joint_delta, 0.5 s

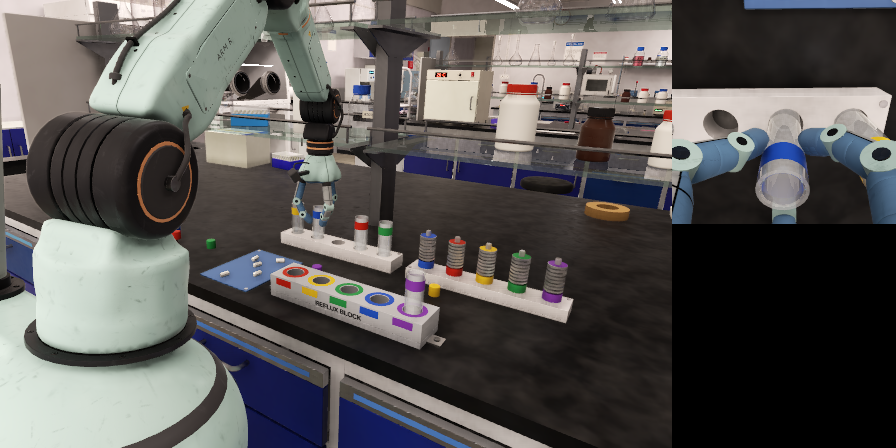R joints -15 36 87 -3 48 -42, 522 147 892, 0 0 -100, 52 86 0, 24, tips 0 -20 145, 17 10 145, -17 10 144. Torso joints 260. Base. Camera -284 -437 1205, 79 53 -31, 56 -83 2

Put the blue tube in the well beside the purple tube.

R510425520504554486485t500510496i486492493m512492494
